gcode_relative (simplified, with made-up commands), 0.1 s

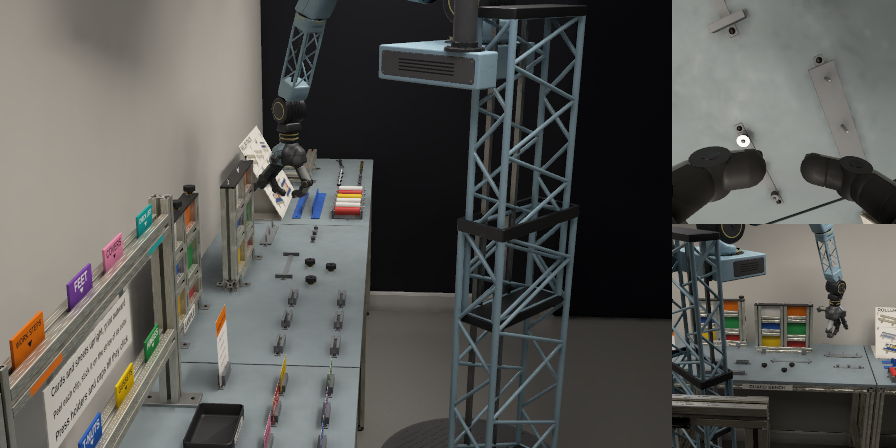R 763 21 938, 2 1 -100, 95 30 2, 24, tips 0 -25 158, 30 122 159, 0 22 160, -30 122 159. Base. Camera -1246 1717 1621, 70 -66 -28, -69 -73 1

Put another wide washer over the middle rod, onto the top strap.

G91 G1 X0.9 Y-17.9 Z-18.3 A0.2 B-0.1 C0.4 S24.0
